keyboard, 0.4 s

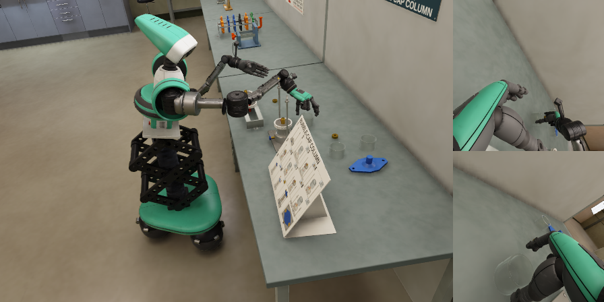R 314 874 1483, 11 97 -20, 82 -21 -54, 86, tips 15 -4 125, 23 96 127, 6 98 125, -10 40 66, -21 39 59. L 101 741 1785, 42 -4 -91, -83 -41 -37, 96, tips 15 12 123, 21 -106 124, 4 -106 125, -13 -107 122, -28 -104 102. Base. Camera 1740, -6 58 81, 99 11 0

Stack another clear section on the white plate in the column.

R> a1 f22 x2 thumb 0 5 1 index 0 2 0 middle 0 -3 0
